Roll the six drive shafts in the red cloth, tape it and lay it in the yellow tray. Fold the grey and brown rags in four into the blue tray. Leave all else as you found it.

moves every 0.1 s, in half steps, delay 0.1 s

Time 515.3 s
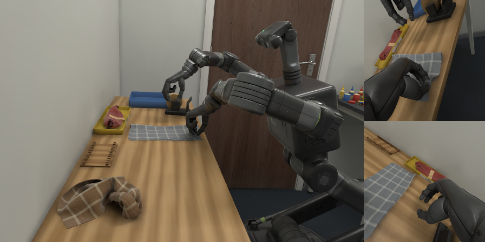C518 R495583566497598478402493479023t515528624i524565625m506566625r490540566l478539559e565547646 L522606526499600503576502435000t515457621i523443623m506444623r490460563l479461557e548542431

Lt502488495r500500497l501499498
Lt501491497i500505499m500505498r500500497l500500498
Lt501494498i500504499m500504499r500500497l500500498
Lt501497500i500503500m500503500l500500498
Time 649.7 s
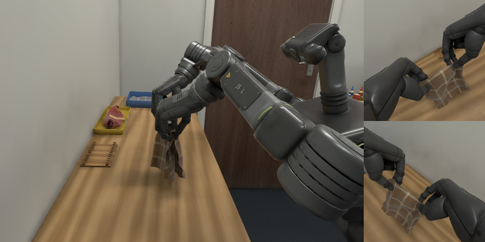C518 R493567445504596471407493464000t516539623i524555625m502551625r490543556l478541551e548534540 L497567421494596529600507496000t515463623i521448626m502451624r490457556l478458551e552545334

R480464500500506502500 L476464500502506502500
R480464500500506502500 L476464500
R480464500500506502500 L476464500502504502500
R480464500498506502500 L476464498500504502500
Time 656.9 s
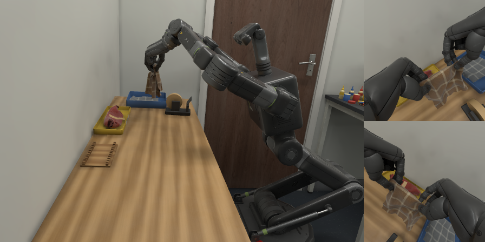C518 R470551600499595470404490473000t516539623i524555625m502551625r490543556l478541551e540532681 L471551576494595530599510487000t515463623i521448626m502451624r490457556l478458551e535539495

R493492552500502500500 L493494552500502502500
R498496555500502502500 L496496554e492490545
R500498555 L498498555
R500500555502502500500e518508524 L500498553502502500500
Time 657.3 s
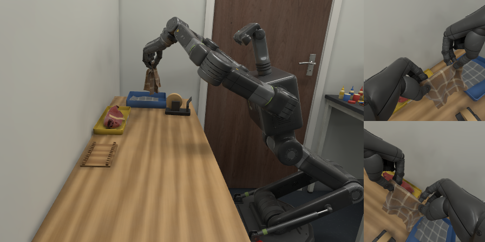C518 R467549611498595470404490475000t516539623i524555625m502551625r490543556l478541551e542534686 L469550587495595529599510486000t515463623i521448626m502451624r490457556l478458551e532536505

R500500555502504500500 L500500553
R500500553 L498500553502504500500
R500498553500502500500 L500498553
R500500553500502500500 L500500553
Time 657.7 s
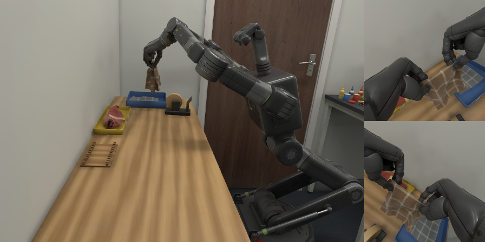C518 R466550623497595470403489476000t516539623i524555625m502551625r490543556l478541551e546537692 L468550599495595530598510484000t515463623i521448626m502451624r490457556l478458551e530536515

R502500553502504500500 L500500553500502500500
R504500554 L502502553e500498553
R507502552 L507504552500504500500e505490550
R511506551500500498500 L511506551e510484545
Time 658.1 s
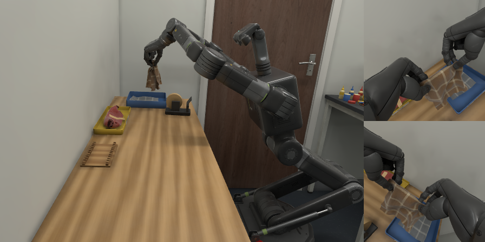C518 R466550635496596471403490479000t516539623i524555625m502551625r490543556l478541551e549540697 L467550610496595530598510483000t515463623i521448626m502451624r490457556l478458551e529535526

R517510550 L516510548500502498500e506494544
R522512547500502498500 L520510546e505502540
R524514545503502496500 L522514547500502498500e503506541
R524512545 L524514545500504498500e503506537
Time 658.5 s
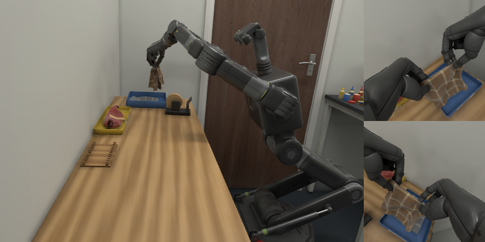C518 R469553646497596471403491479000t516539623i524555625m502551625r490543556l478541551e554544702 L470553621498595530598508481000t515463623i521448626m502451624r490457556l478458551e531533534

R527514540500500498500 L527516540
R531518532500500498500 L531518530
R535522521 L535520519
R537522509 L537522509
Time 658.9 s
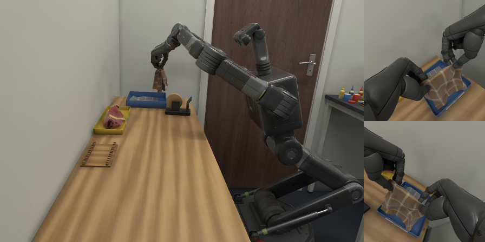C518 R474557654499596471402493480000t516539623i524555625m502551625r490543556l478541551e560548707 L475557630499595530598507480000t515463623i521448626m502451624r490457556l478458551e531534540

R530516501 L530518501500500498500
R520510500 L522512500
R510504500 L511504498
hold
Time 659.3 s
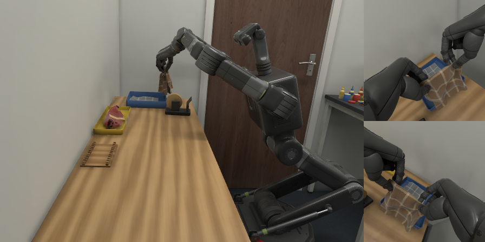C518 R480561656499596472402493480000t516539623i524555625m502551625r490543556l478541551e565552710 L481561632500595530598507480000t515463623i521448626m502451624r490457556l478458551e531534538

hold
hold
hold
hold
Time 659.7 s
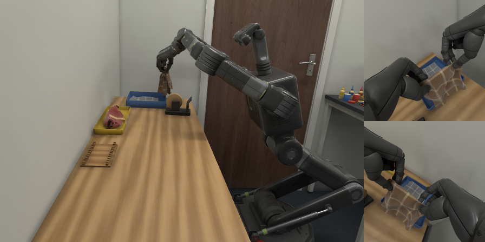C518 R480561656499596471402493480000t516539623i524555625m502551625r490543556l478541551e565552711 L481561632500595530598507480000t515463623i521448626m502451624r490457556l478458551e531534538

R503496496 L503496496
hold
R503496496
hold
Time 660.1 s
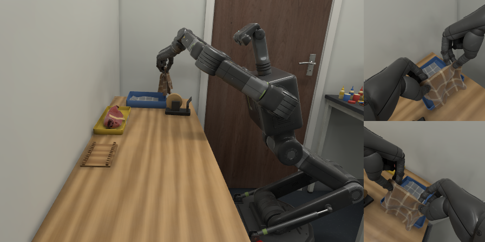C518 R480561656499596472402493480000t516539623i524555625m502551625r490543556l478541551e565552711 L481561632500595530598506480000t515463623i521448626m502451624r490457556l478458551e531534538

hold
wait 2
R500502498 L501502496
R498510498 L499510496
R494520497 L494518497
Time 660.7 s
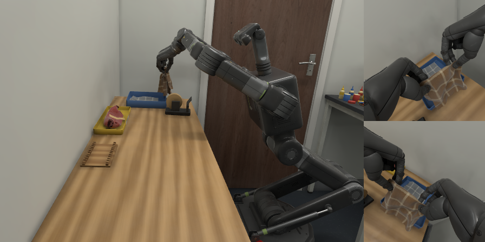C518 R480562656499596472402493480000t516539623i524555625m502551625r490543556l478541551e565552711 L481562632500595530598507480000t515463623i521448626m502451624r490457556l478458551e531535538

R492524497 L490524498
R486526497 L486526497
R482524497e494498497 L484526497
R478524496 L480524496
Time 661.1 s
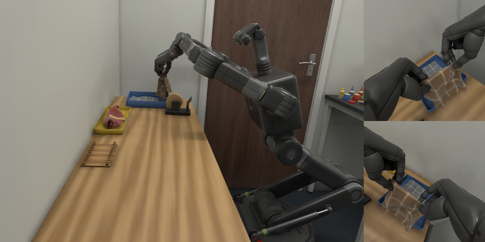C518 R477567656499596471402493480000t516539623i524555625m502551625r490543556l478541551e564553711 L478567631500595530598506480000t515463623i521448626m502451624r490457556l478458551e529537537

R478522496 L476524496e495514507
R476524496 L476522496
R476522498 L476520496500500502500
R474520497500500502500 L476520496
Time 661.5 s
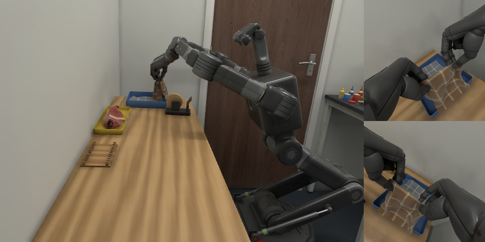C518 R472573655500596471402494479000t516539623i524555625m502551625r490543556l478541551e562553710 L473573631500595530598506479000t515463623i521448626m502451624r490457556l478458551e528540538

R474520495499502504500 L474522495501500504500
R474520495 L474522495
R476520496 L474520495
R476520496499500504500 L476520496502498502500
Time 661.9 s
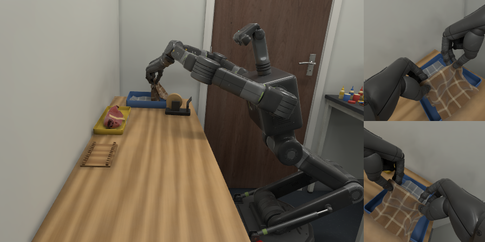C518 R466577655498596471402492480000t516539623i524555625m502551625r490543556l478541551e559554708 L467577630498595530598508479000t515463623i521448626m502451624r490457556l478458551e527544539

R474520497 L476520496501498504500
R474520497 L476520496
R476520496499500504500 L474520495
R476522496 L474522495502500502500
